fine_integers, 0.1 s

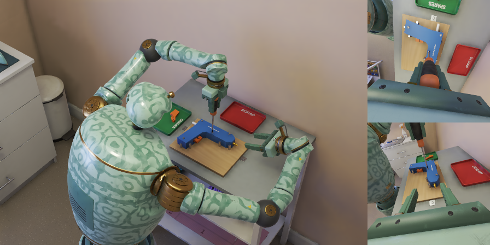R 568 -163 119, -25 88 -41, 96 27 -1, 56. L 517 12 199, 0 0 -100, 97 24 0, 29. Base. Camera -445 -1040 1514, 43 56 -70, 79 -61 0
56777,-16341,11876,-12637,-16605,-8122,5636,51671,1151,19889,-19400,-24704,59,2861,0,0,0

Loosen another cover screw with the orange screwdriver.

56812,-16320,11885,-12638,-16604,-8118,5636,51843,1246,19429,-12195,-28855,3,0,7,-13,-4
